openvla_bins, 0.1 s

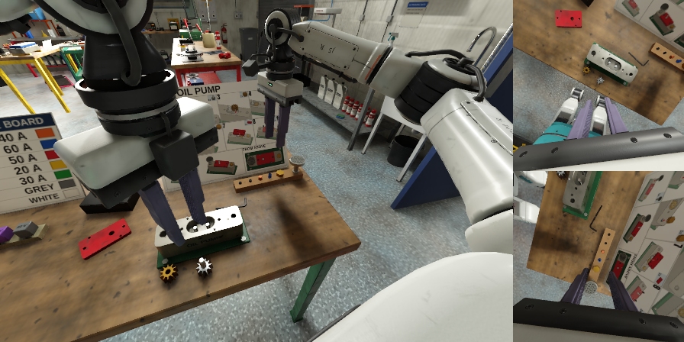R 53 -97 558, 0 77 64, -49 -56 67, 48. L -102 80 281, 0 77 64, 57 -53 63, 30. Base. Camera 464, 0 -76 -65

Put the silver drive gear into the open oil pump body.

128 128 128 128 128 128 48 126 135 139 129 116 118 60 128 128 128
